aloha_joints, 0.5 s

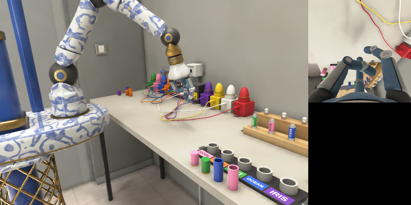R joints 21 25 -15 106 15 40 -26, 476 -259 131, 19 -6 -98, 93 -31 20, 31, tips 0 29 102, 18 10 147, -18 11 147. Torso joints 553. Base. Camera -56 -975 360, 46 85 -26, 87 -49 -7
[0.368, 0.430, -0.267, 1.846, 0.259, 0.703, -0.459, 0.22, 0.000, 0.029, 0.102, 0.018, 0.010, 0.147, -0.018, 0.011, 0.147, 0.553, 0.000, 0.000, 0.000]

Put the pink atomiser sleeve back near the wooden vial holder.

[0.453, 0.275, -0.402, 1.985, 0.153, 0.885, -0.432, 0.22, 0.000, 0.028, 0.102, 0.018, 0.010, 0.147, -0.018, 0.011, 0.147, 0.553, 0.000, 0.000, 0.000]
